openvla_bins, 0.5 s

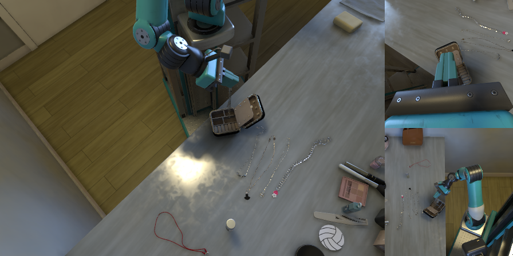R 113 -135 719, 85 32 42, -11 89 -45, 0. Camera 1637, -10 -45 -89

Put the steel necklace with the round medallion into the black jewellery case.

129 132 138 128 128 128 0
